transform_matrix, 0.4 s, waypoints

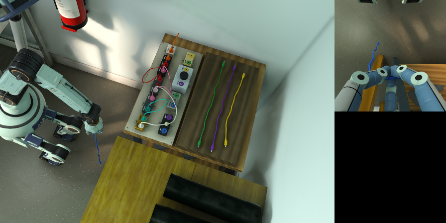R 392 3 662, -8 0 -100, 50 87 -4, 0, tips 0 -5 147, 5 3 147, -6 5 148. Base. Camera 837 -478 2196, -7 43 -90, 95 31 8
matrix: -0.863 0.499 -0.078 0.392 0.500 0.866 0.002 0.003 0.068 -0.037 -0.997 0.662; gripper: 0.000; thumb: 0.000 -0.005 0.147; index: 0.005 0.003 0.147; middle: -0.006 0.005 0.148
base: 0.000 0.000 0.000

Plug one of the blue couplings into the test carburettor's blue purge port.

matrix: -0.864 0.499 -0.067 0.396 0.500 0.866 0.003 0.002 0.059 -0.031 -0.998 0.704; gripper: 0.030; thumb: 0.000 0.017 0.132; index: -0.022 -0.013 0.124; middle: 0.023 -0.013 0.123
